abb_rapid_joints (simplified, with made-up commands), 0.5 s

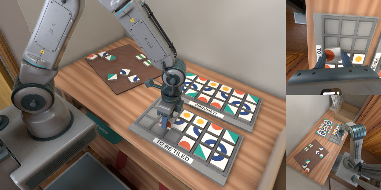R joints 32 28 -21 117 16 38 16, 349 -329 893, -1 1 -100, 98 20 -1, 47. Torso joints 507. Base. Camera -75 -561 1456, 57 47 -67, 64 -77 0
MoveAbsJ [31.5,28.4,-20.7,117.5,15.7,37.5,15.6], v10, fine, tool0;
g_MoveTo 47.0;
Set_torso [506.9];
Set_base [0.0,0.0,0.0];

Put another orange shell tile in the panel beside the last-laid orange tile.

MoveAbsJ [34.7,32.2,-22.1,113.7,18.6,38.0,18.1], v80, fine, tool0;
g_MoveTo 37.1;
